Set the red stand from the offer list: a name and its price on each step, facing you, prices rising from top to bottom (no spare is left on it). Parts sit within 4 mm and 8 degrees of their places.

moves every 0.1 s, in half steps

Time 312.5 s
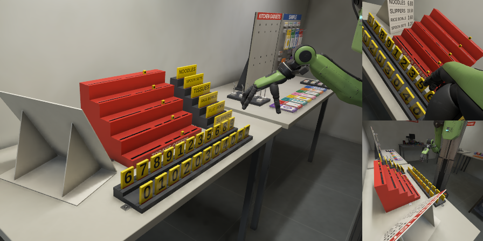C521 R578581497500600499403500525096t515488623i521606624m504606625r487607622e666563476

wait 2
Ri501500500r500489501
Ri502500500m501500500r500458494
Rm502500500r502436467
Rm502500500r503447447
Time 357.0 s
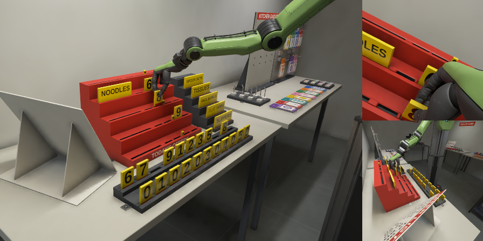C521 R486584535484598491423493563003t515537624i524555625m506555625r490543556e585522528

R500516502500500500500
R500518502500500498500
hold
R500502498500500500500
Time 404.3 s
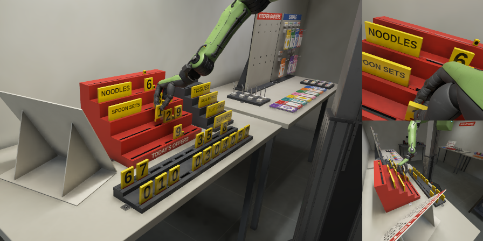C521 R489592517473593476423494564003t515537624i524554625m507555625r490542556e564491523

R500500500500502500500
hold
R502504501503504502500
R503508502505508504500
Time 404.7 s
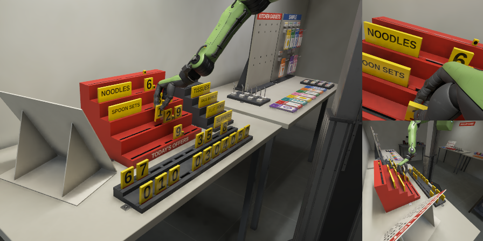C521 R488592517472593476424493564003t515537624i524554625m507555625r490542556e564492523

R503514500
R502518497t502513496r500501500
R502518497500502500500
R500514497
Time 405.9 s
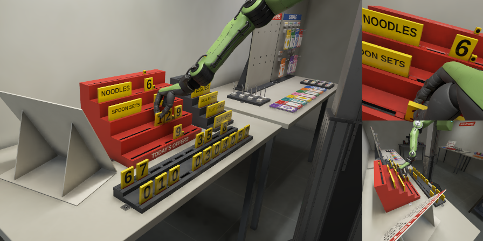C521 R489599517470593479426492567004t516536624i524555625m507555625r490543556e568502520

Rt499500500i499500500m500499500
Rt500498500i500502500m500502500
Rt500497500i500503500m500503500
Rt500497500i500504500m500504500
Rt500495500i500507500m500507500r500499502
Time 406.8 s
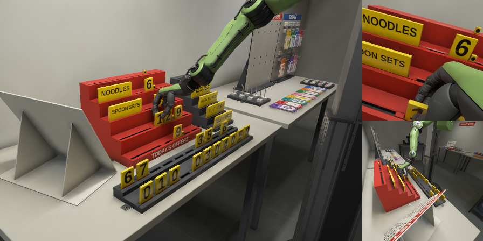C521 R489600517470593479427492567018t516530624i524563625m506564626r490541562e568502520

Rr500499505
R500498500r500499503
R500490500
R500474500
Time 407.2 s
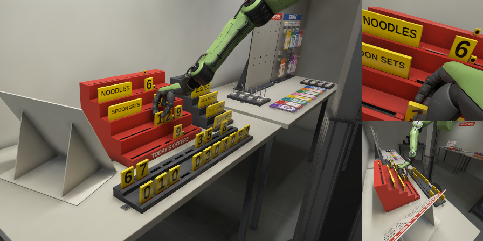C521 R488598517470593479426492567018t515530624i524563626m506563626r490540566e568501520

R505464491502498501500
R513464477506494502500
R528478456510492500500
R542498434511492499500
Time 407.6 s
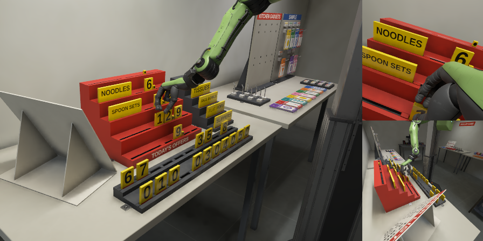C521 R492592510470594482424488564018t515530624i524563626m506563626r490540566e564492523

R552516421512494497500
R556526420511496496500
R556530420509496492500
R556530420510498490500
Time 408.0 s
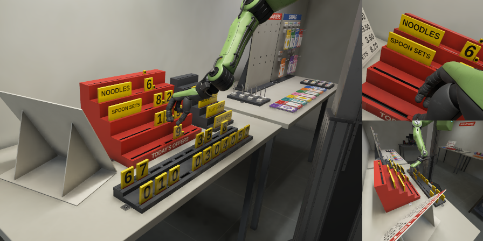C521 R504598493475596489421486560018t515530624i524563626m506563626r490540566e568499522

R556530420509500489500
R558528418510500487500
R555526421510500485500
R553524424510500485500
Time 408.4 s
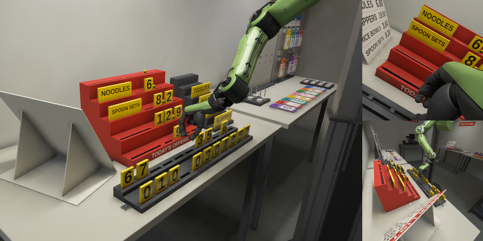C521 R516603477484599497420489560018t515530624i524563626m506563626r490540566e574512515

R545520436510500485500
R534514451507500488500
R522510469503502492500
hold
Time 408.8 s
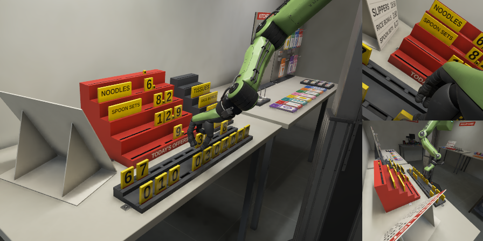C521 R523606468491600501420492560018t515530624i524563626m506563626r490540566e578521508

hold
hold
R500500500
R501502498
R500512500501498498500
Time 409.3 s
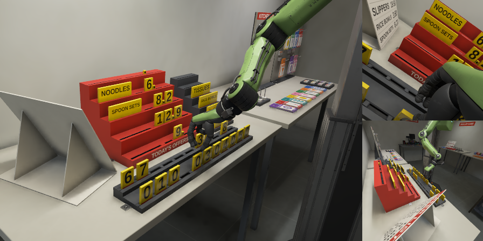C521 R523606468492600501420493560018t515530624i524563626m506563626r490540566e579521508

R500524500502500494500
R500534500499504494500
R501540498497508495500t500504500i500495500m500495500
R500536500498510496500
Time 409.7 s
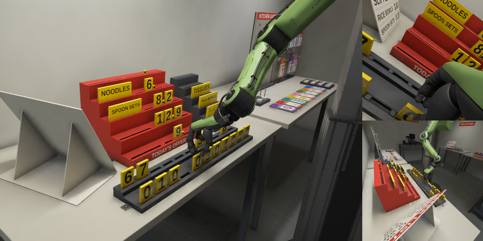C521 R523613468495600501421496562017t515531624i524563626m506563626r490540566e580525503

R500526500500508497500t500504500i500494500m500494500
R499514502498504499500t500504500i499494500m500494500
Rt500504500i500494500m500494500
Rt500504500i500494500m500494500
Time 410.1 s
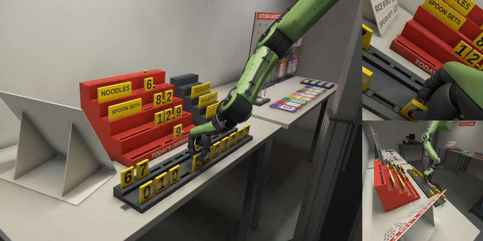C521 R523617468497600500424498565006t515535625i524556626m506556626r490540566e581526500

R500496500t500503499i500498499m500498499
R501482498502496501500t501509497i498496498m500497497r500500499
R499468502503490502500t502515494i498495497m500495496r500500497
R491464518502490507500t502515494i498494497m500494496
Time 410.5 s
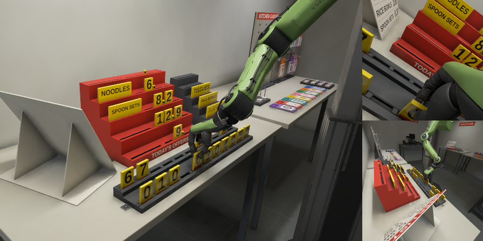C521 R523614468496600501422496563004t515536624i524555626m506555625r490540565e580525503

R483468540501492508500t502515495i499492497m499493497r500500497
R481474566501494511500t501514496m499492497r500500497
R481478585501494511500
R484482597501496508500r500500497
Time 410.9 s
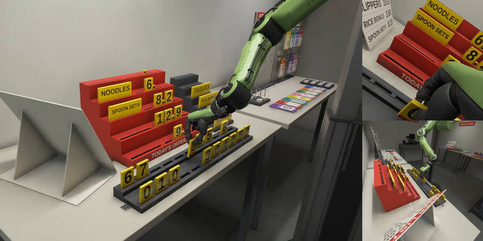C521 R519607481488599502419489558003t515536624i525554625m506555626r490540561e577516514

R489486601501498508500
R496490602r500501497
R503494602
R512498601501502498500
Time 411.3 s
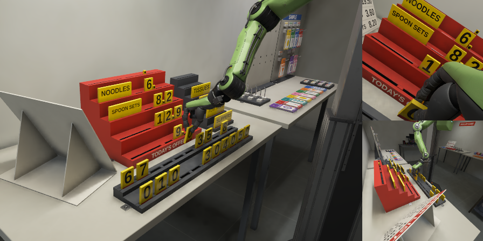C521 R517605500485599502419487557003t515536624i525554625m506555626r490541558e575505524

R517500601501504498500t502514495r500501499
R522502601501506496500
R523500600501506496500
R524500596501506496500r499501499
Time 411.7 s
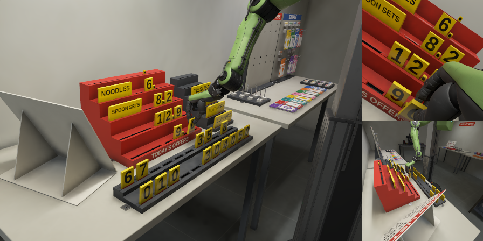C521 R521605524487599503421488560003t515536624i525554625m506555626r490542557e576497531

R522500589499506494500
R518500571501506496500
R514498550
R509498525500502497500
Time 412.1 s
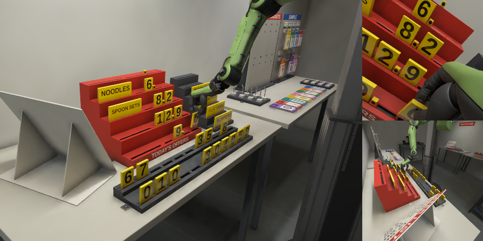C521 R525605539490599503423490563003t515536624i525554625m506555626r489543556e578494535

R504500508
R502500501
hold
R500502500
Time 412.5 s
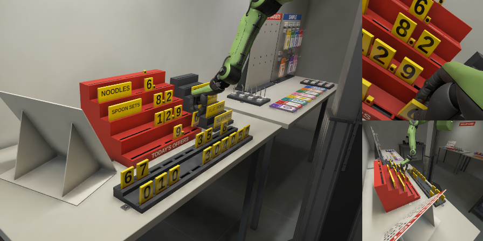C521 R525605540491600503423491563003t515536624i525554625m506555626r489543556e578493535

R501510498502502501500
R503518500504504501500
R501520498
R501518498
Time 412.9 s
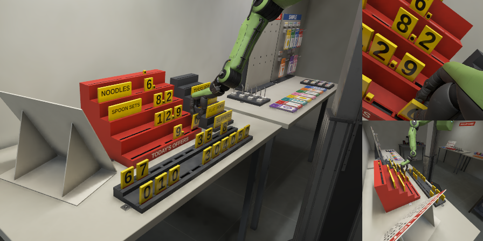C521 R526608540491599505424490564003t515536624i525554625m506555626r489543556e580498534

R500514500498500499500
R500512500
R499514502
R498518499500500500500
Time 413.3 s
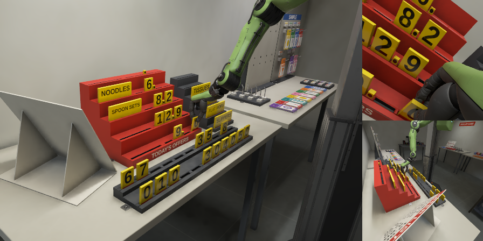C521 R526611540492600504424491564003t515536624i525554625m506555626r489543556e581501533

hold
R500504500500500500500
hold
hold
